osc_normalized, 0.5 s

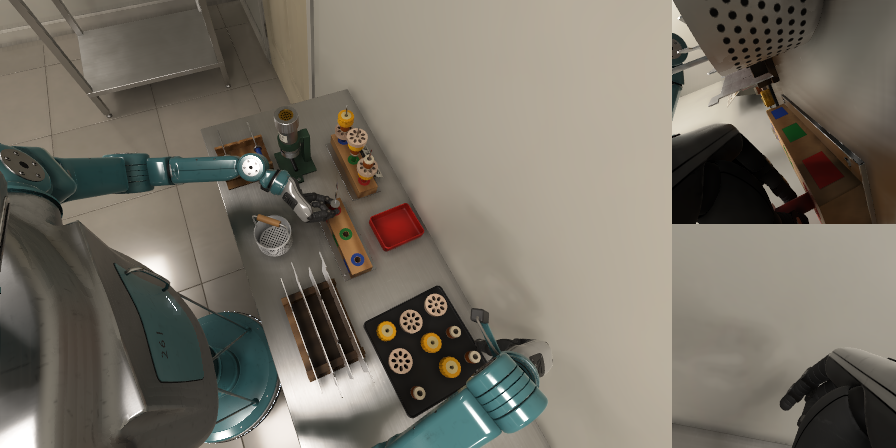R 625 -340 196, 14 23 -96, 86 -52 0, 37, tips 15 11 124, 15 82 125, 6 44 74. L 553 112 60, 88 -29 -38, 31 95 -2, 3, tips 15 -34 124, 16 -59 126, 7 -45 62. Base. Camera 317 -204 822, 26 32 -91, 84 -53 5

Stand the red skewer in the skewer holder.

[0.000, 0.000, 0.000, 0.000, 0.000, 0.000, 0.23, 0.000, 0.000, 0.000, 0.000, 0.000, 0.000, 0.000, 0.000, 0.000, -0.083, 0.039, 0.048, -0.004, 0.008, 0.000, 0.72, -0.001, 0.055, 0.004, -0.007, -0.058, 0.004, 0.000, 0.000, 0.013, 0.000, 0.000, 0.000]
